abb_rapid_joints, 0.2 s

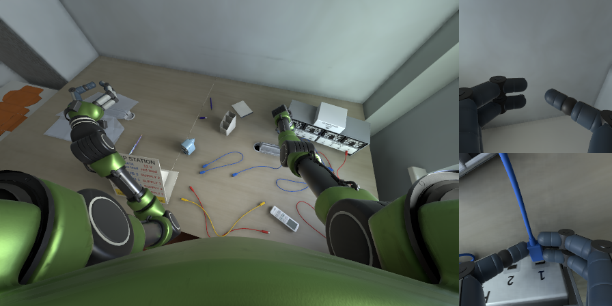R joints 5 41 33 -41 -84 -48, 692 -366 779, 25 -13 -96, 54 84 2, 11, tips 0 -15 129, 12 11 130, -12 15 130. L joints 35 0 140 1 -41 -91, 543 433 1283, 99 -10 13, 9 99 11, 20, tips 0 19 129, 12 -18 130, -12 -18 131. Torso joints 639. Base. Head 0 62. Camera 99 0 1626, 47 0 -88, 0 -100 0
T_ROB_R: MoveAbsJ [5.4,41.3,33.0,-41.1,-83.8,-48.1], vmax, fine, tool0;
T_ROB_R: g_MoveTo 10.7;
T_ROB_R: Set_thumb [0.0,-14.8,128.8];
T_ROB_R: Set_index [11.5,11.0,129.6];
T_ROB_R: Set_middle [-11.5,14.9,130.2];
T_ROB_L: MoveAbsJ [35.2,0.1,140.5,1.0,-40.6,-90.6], vmax, fine, tool0;
T_ROB_L: g_MoveTo 20.0;
T_ROB_L: Set_thumb [0.0,19.4,129.1];
T_ROB_L: Set_index [11.5,-17.6,130.3];
T_ROB_L: Set_middle [-11.5,-17.9,130.7];
Set_torso [639.1];
Set_base [0.0,0.0,0.0];
Set_head [0.0,61.9];

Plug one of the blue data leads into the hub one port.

T_ROB_R: MoveAbsJ [5.5,43.3,29.5,-41.3,-82.5,-47.2], vmax, fine, tool0;
T_ROB_R: g_MoveTo 0.0;
T_ROB_R: Set_thumb [0.0,-6.4,124.5];
T_ROB_R: Set_index [11.5,1.0,123.6];
T_ROB_R: Set_middle [-11.5,6.9,126.2];
T_ROB_L: Set_index [11.5,-18.6,130.2];
T_ROB_L: Set_middle [-11.5,-18.1,130.8];
Set_head [-0.1,61.9];
